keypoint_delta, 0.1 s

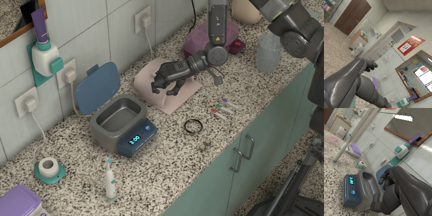R 15 1268 1206, -45 89 -9, -84 -46 -29, 15, tips 17 25 106, 17 67 107, 6 43 74, -10 40 66, -21 39 59. L 359 851 724, -82 9 57, 57 -1 82, 96, tips 15 12 123, 21 -106 124, 4 -106 125, -13 -107 122, -28 -104 102. Camera 2270, 1 74 67, 100 -1 0

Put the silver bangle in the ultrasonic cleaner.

R522537500535510504540523503t501503500i500498501m500500501r499500499l500500501 L500500500
